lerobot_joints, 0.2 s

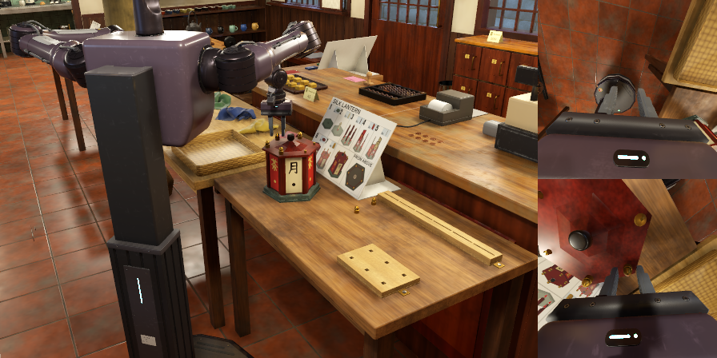R joints 99 23 -119 71 -68 16 -50, 581 -170 209, -1 0 -100, -16 99 0, 32. L joints 123 72 -124 114 -84 8 1, 413 350 295, 0 -1 -100, 78 -63 0, 36. Torso joints 833. Base. Camera -1116 -697 826, 86 29 -41, 30 -95 -4
{"right_j1.pos": 98.9, "right_j2.pos": 22.9, "right_j3.pos": -118.9, "right_j4.pos": 70.9, "right_j5.pos": -68.4, "right_j6.pos": 15.9, "right_j7.pos": -50.3, "right_grip.pos": 29, "left_j1.pos": 123.4, "left_j2.pos": 72.0, "left_j3.pos": -123.8, "left_j4.pos": 114.2, "left_j5.pos": -84.0, "left_j6.pos": 8.5, "left_j7.pos": 1.1, "left_grip.pos": 33, "t1.pos": 833.1, "forward.pos": 0.0, "left.pos": 0.0, "turn_left.pos": 0.0}

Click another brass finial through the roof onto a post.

{"right_j1.pos": 101.4, "right_j2.pos": 25.0, "right_j3.pos": -118.4, "right_j4.pos": 73.0, "right_j5.pos": -70.3, "right_j6.pos": 16.7, "right_j7.pos": -50.9, "right_grip.pos": 29, "left_j1.pos": 123.5, "left_j2.pos": 72.0, "left_j3.pos": -123.8, "left_j4.pos": 114.4, "left_j5.pos": -84.1, "left_j6.pos": 8.4, "left_j7.pos": 1.1, "left_grip.pos": 33, "t1.pos": 833.1, "forward.pos": 0.1, "left.pos": -0.1, "turn_left.pos": 0.0}
